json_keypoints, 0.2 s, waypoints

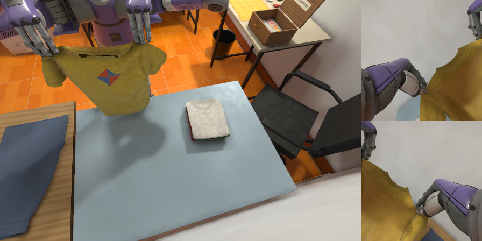R 432 -131 422, 33 9 -94, 91 23 34, 0, tips 15 36 125, 22 49 125, 3 49 126, -13 47 122. L 429 114 422, 34 -8 -94, -92 21 -35, 0, tips 14 -37 125, 21 -51 126, 4 -49 127, -13 -47 122. Base. Camera 908 109 758, -46 15 -88, 25 97 4
{"right": {"points": [391.5, -141.2, 534.5, 422.5, -133.2, 418.4, 440.7, -128.6, 425.3], "thumb": [14.6, 36.4, 125.2], "index": [22.3, 49.2, 125.4], "middle": [3.3, 48.5, 126.0], "ring": [-12.8, 46.9, 121.7]}, "left": {"points": [389.1, 124.3, 534.7, 420.2, 116.3, 418.6, 438.5, 112.1, 425.6], "thumb": [13.8, -37.2, 125.1], "index": [20.9, -50.9, 125.6], "middle": [3.7, -49.2, 126.8], "ring": [-12.7, -47.0, 121.9]}, "base": [0.0, 0.0, 0.000]}

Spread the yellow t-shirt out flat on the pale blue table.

{"right": {"points": [392.1, -141.2, 508.7, 422.4, -133.2, 392.4, 440.6, -128.6, 399.2], "thumb": [16.5, 49.9, 120.5], "index": [20.6, 41.0, 122.6], "middle": [4.0, 43.9, 123.6], "ring": [-12.8, 46.8, 121.7]}, "left": {"points": [390.7, 124.8, 509.0, 420.9, 116.9, 392.7, 439.2, 112.6, 399.4], "thumb": [15.7, -50.6, 121.0], "index": [20.1, -43.1, 122.6], "middle": [3.9, -44.6, 124.2], "ring": [-12.7, -46.9, 121.9]}, "base": [-0.1, 0.1, 0.000]}
